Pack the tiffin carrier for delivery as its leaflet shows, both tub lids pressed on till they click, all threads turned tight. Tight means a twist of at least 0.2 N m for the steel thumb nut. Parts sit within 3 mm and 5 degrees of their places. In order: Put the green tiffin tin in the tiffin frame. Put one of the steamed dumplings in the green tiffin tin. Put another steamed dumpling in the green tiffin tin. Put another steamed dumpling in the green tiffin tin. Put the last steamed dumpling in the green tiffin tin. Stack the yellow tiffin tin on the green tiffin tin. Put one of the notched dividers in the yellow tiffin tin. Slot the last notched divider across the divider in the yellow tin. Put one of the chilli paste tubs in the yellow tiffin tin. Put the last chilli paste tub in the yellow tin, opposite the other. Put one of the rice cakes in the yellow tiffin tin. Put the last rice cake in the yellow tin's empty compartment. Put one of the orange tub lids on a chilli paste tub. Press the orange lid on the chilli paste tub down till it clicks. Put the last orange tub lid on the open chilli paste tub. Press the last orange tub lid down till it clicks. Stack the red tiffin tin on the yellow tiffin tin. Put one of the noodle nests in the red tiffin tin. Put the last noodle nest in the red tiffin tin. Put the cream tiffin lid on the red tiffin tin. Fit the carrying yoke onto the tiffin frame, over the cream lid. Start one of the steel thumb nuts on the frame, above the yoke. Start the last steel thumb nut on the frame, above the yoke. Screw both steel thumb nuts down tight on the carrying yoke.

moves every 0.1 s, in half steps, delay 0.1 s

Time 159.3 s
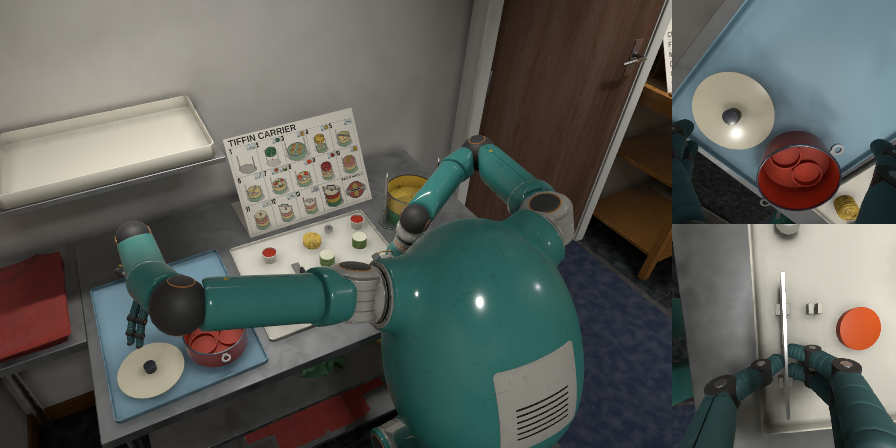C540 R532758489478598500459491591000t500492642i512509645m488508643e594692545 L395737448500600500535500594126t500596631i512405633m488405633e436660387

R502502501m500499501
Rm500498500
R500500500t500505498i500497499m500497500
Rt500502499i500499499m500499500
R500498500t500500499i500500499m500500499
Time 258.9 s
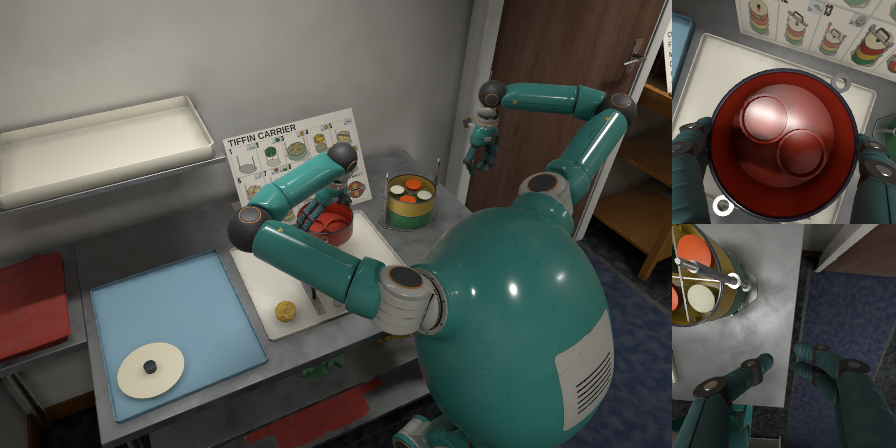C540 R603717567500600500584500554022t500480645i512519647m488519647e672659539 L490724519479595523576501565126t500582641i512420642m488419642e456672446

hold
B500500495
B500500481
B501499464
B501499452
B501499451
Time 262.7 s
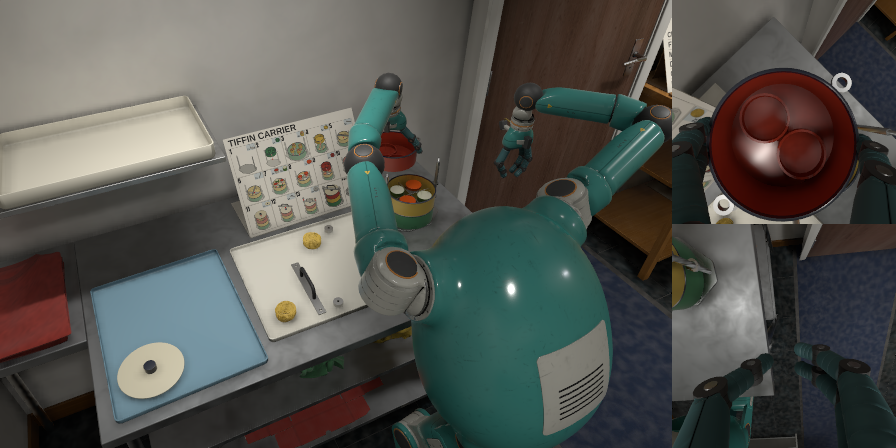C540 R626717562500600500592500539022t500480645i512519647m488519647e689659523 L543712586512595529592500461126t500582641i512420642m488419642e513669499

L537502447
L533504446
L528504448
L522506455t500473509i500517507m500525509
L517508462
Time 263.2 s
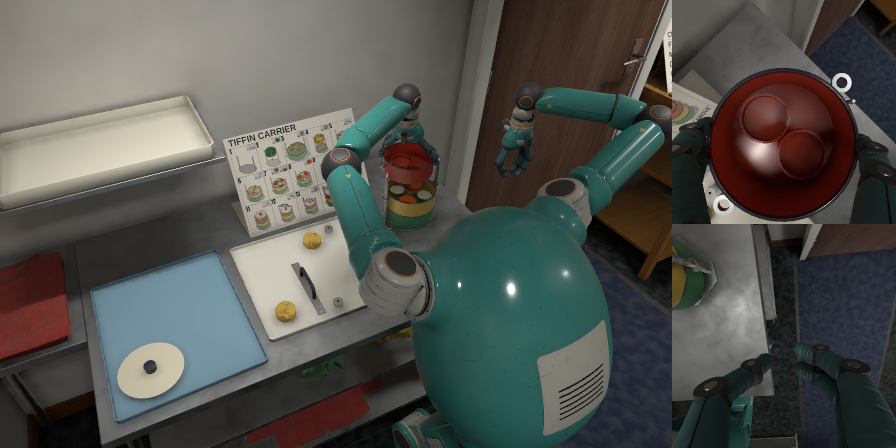C540 R626717562500600500592500539022t500480645i512519647m488519647e689659523 L553713572512595528592500460126t500582641i512420642m488419642e501670496

L510506478
hold
L500498500498500499500
hold
hold
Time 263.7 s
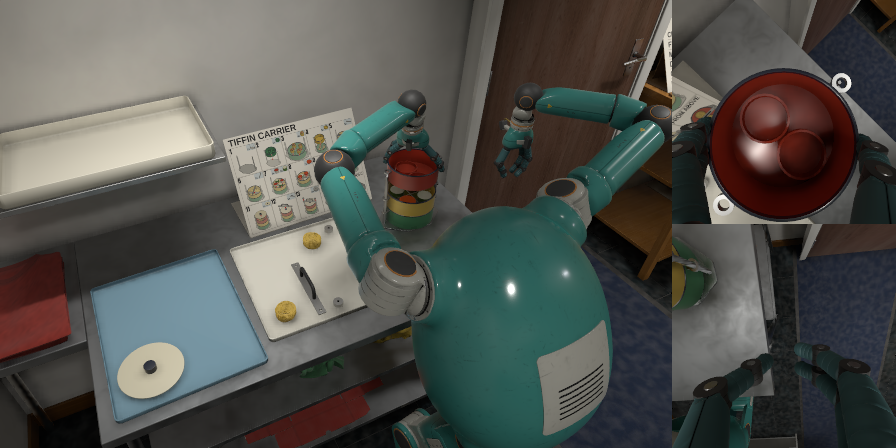C540 R626717562500600500592500539022t500480645i512519647m488519647e689659523 L555714567513595528592499460126t500582641i512420643m488419642e498670495

hold
L500500500
L500502500
L500504500
L500506500
L500506500
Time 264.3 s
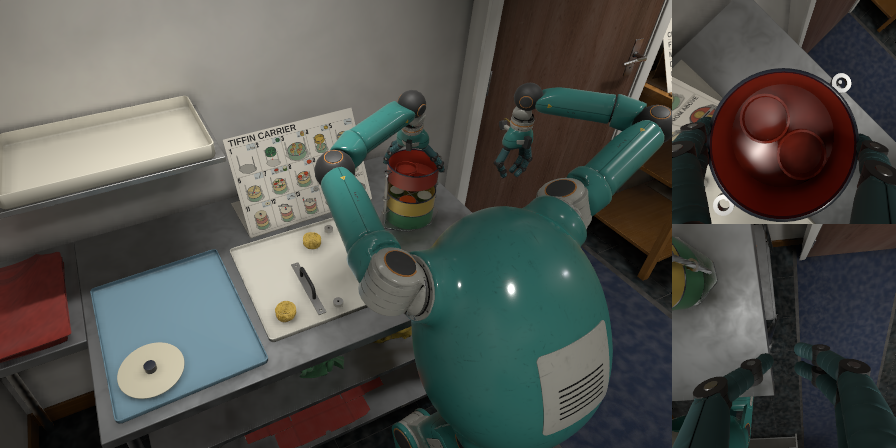C540 R626717562500600500592500539022t500480645i512519647m488519647e689659523 L555715567513595528592499460126t500582641i512420643m488419642e498671496

L500506500
L502506501
L500508500
L500506500
hold
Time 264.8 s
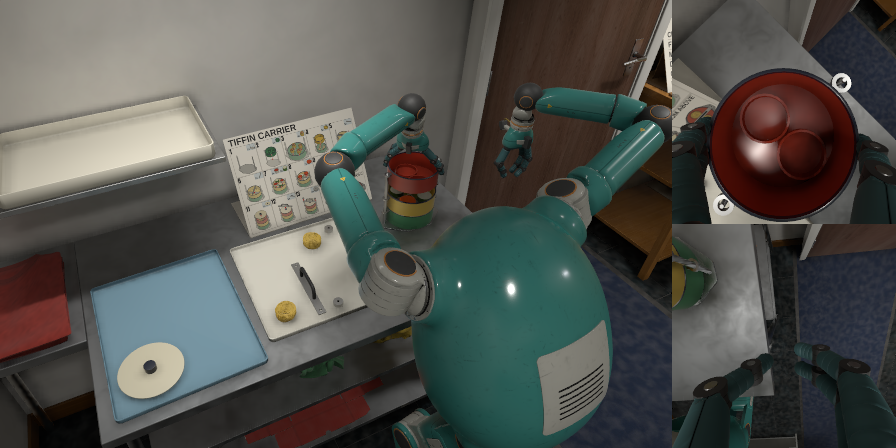C540 R626717562500600500592500539022t500480645i512519647m488519647e689659523 L555717567513595527592499460126t500582641i512420643m488419642e498672496

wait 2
L500500500
L501502503
L501504503501500498500
L500504500
L500504500
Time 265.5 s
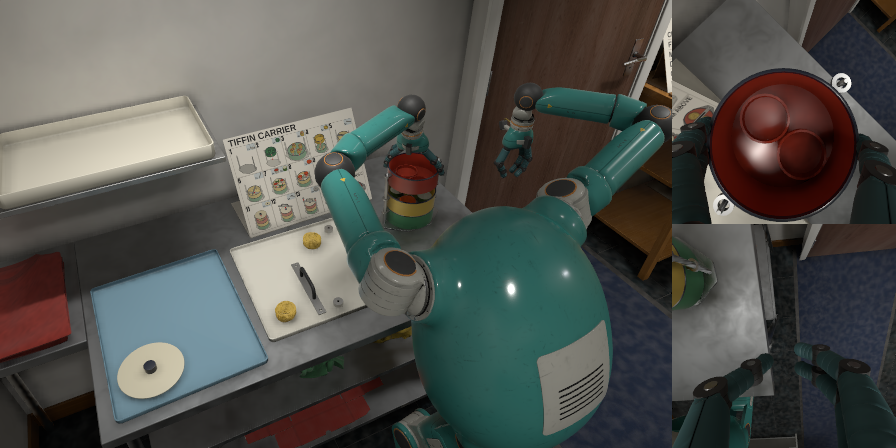C540 R626717562500600500592500539022t500480645i512519647m488519647e689659523 L555718567514595528592499460126t500582641i512420643m488419642e498673496

L500506500
Li500516506
hold
hold
L500516500
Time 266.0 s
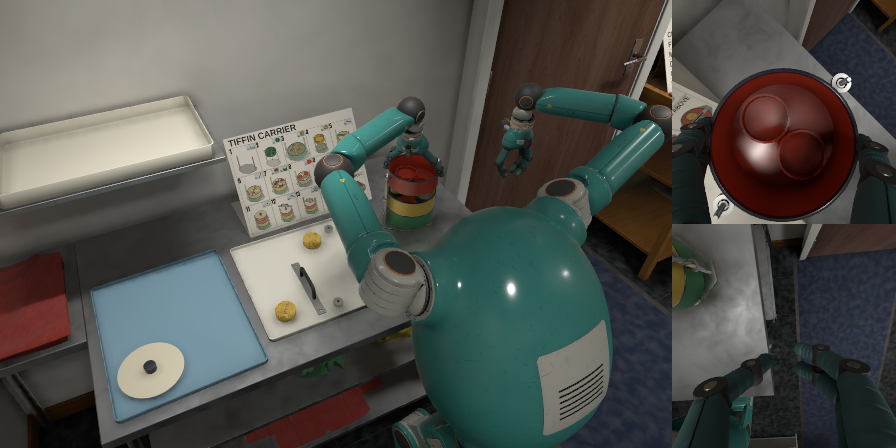C540 R626717562500600500592500539022t500480645i512519647m488519647e689659523 L556719567514595528592498460126t500582641i512420643m488419642e498673496

L500532500
L500532500
L500520500
L501508498
hold
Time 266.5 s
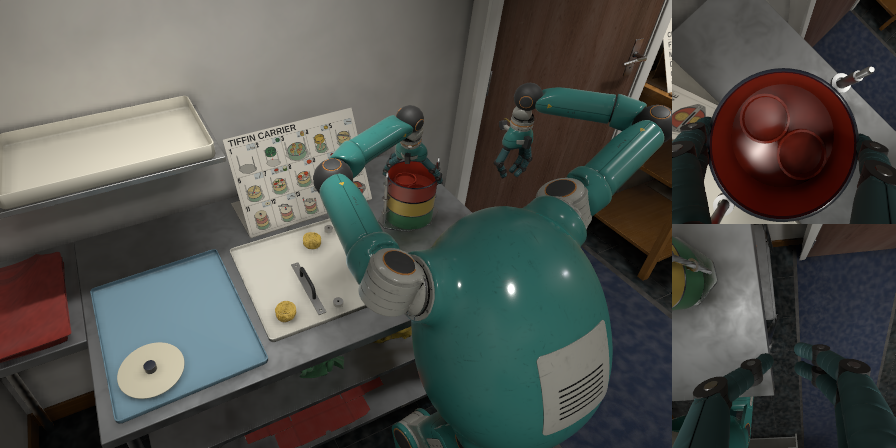C540 R626717562500600500592500539022t500480645i512519647m488519647e689659523 L555726568514595528592499460126t500582641i512420643m488419642e497677496

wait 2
L500500500t500487505i500508503m500513505
Lt500499500i500500501m500500501
L500500500t500501499i500499499m500499499
Lt500502498i500498498m500498498
Lt500503498i500497497m500498498
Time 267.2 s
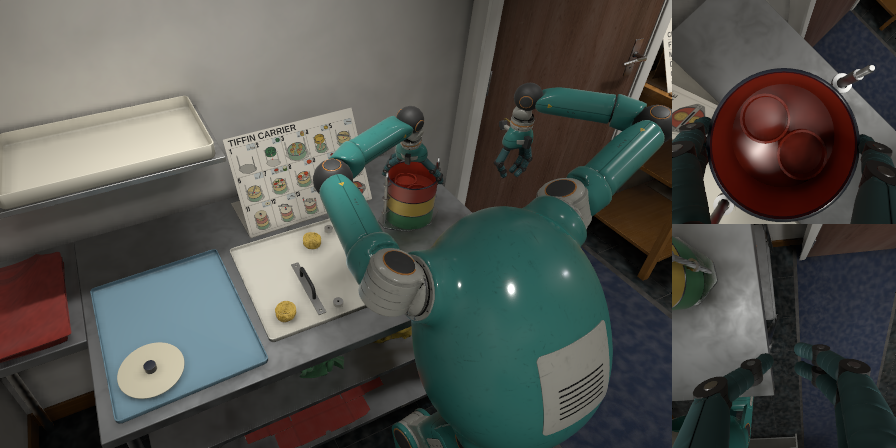C540 R626717562500600500592500539022t500480645i512519647m488519647e689659523 L555726567513595528592499460126t500584639i512418642m488417641e497677496

Lt500508494i500492494m500492494
Lt500509494i500491494m500491494
Lt500506496m500494496
hold
hold
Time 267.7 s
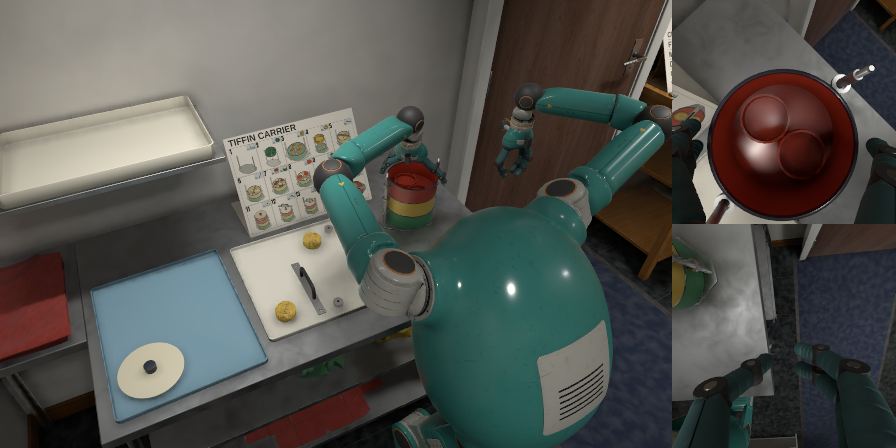C540 R626717562500600500592500539022t500480645i512519647m488519647e689659523 L555726567514595528592499460126t500594633i512409635m488408635e497677496

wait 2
R470504481502498501500t500499500i500501500m500501500 L479484482498490499500t500498501i500502501m500502501
R440508460501494503500t500497500i500503500m500503500 L454470461495480496500t500494504i500505503m500505503
R417510446501492503500 L431468442492470493500t500499501i500501501m500502501
R404514440503490503500t500496500i500504500m500504500 L420478430490464492500t500494504i500505503m500506503
R399516438502490505500 L415486426490462492500t500499502i500502502m500502502
